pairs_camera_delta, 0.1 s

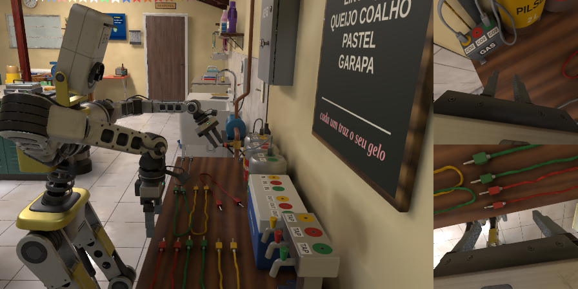R -166 203 889, -2 96 28, 1 28 -96, 110. L 6 -7 1595, 56 82 13, -62 51 -59, 31. Base. Camera 553, 2 -96 -28

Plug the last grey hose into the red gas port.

R: position x=+0 y=+0 z=+0 | L: position x=-24 y=-3 z=+5 rotation rx=+5.6 ry=+2.7 rz=+6.6 | base forward=+0 left=+0 turn_left=+0.0
